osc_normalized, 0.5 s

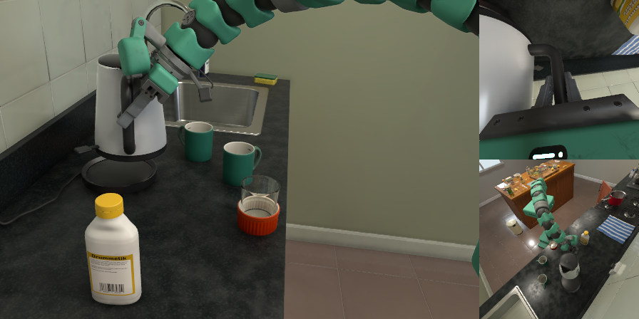R 660 -498 223, 66 4 -75, -1 100 5, 23. Camera 632 260 512, -23 -87 -44, -97 22 6

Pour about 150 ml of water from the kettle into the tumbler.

[-0.356, 0.592, 0.206, 0.205, -0.023, -0.067, 1.00]
